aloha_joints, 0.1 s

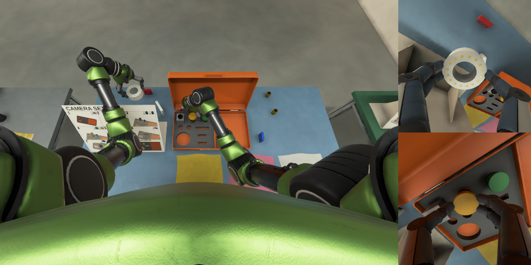R joints -28 9 95 23 -74 141, 497 40 76, -1 -4 -100, -41 -91 4, 39, tips 0 -27 144, 12 29 146, -12 29 146. L joints 22 23 98 43 -109 115, 574 339 203, 0 0 -100, 47 -88 0, 72, tips 0 45 145, 12 -44 146, -12 -44 146. Torso joints 724. Base. Head 0 69. Camera 89 1 854, 36 0 -93, 0 -100 0
[0.376, 0.396, 1.710, 0.747, -1.902, 2.013, 0.57, 0.000, 0.045, 0.145, 0.012, -0.044, 0.146, -0.012, -0.044, 0.146, -0.481, 0.166, 1.661, 0.406, -1.300, 2.468, 0.31, 0.000, -0.027, 0.144, 0.012, 0.029, 0.146, -0.012, 0.029, 0.146, 0.724, 0.000, 0.000, 0.000, 0.000, 1.199]

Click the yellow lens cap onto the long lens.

[0.375, 0.398, 1.708, 0.747, -1.903, 2.014, 0.45, 0.000, 0.027, 0.143, 0.012, -0.029, 0.145, -0.012, -0.029, 0.145, -0.481, 0.164, 1.640, 0.409, -1.283, 2.460, 0.19, 0.000, -0.004, 0.136, 0.012, 0.008, 0.140, -0.012, 0.009, 0.140, 0.724, 0.000, 0.000, 0.000, 0.000, 1.197]
